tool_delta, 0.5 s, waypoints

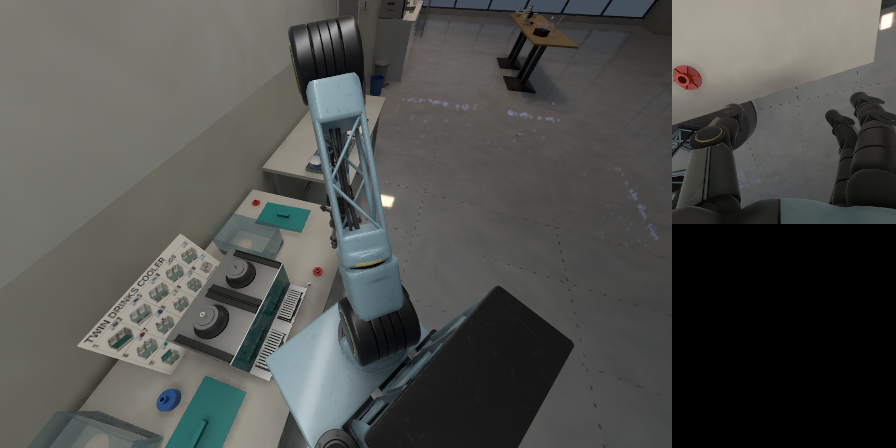R 33 851 637, 8 98 16, 57 -17 81, 119, tips 0 -71 183, 30 95 176, 0 71 183, -30 95 176. Base. Camera 993, 0 78 63, 100 0 0

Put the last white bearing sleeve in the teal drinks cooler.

R500496499500500498533t500481493i500530481m500518496r500530480 B500500500
